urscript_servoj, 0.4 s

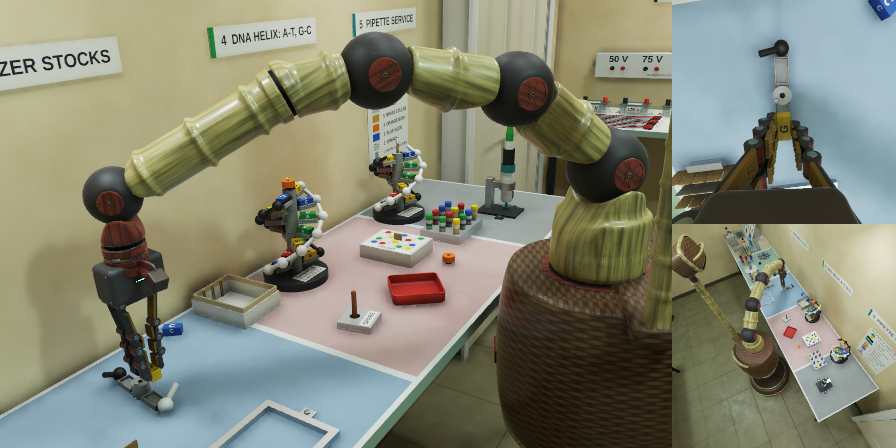R joints -26 50 17 48 0 65 52, 742 347 80, -1 -1 -100, -44 -90 1, 17. Torso joints 164. Base. Camera 231 1060 603, 24 -90 -35, -97 -24 -5
servoj([-0.4521, 0.8789, 0.3023, 0.8328, 0.0011, 1.1309, 0.9100])
rq_move(222)
set_torso([0.164])
set_base([0.000, 0.000, 0.0000])

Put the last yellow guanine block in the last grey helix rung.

servoj([-0.4500, 0.8904, 0.3075, 0.8291, 0.0071, 1.1105, 0.9302])
rq_move(232)
set_base([0.000, 0.000, 0.0001])
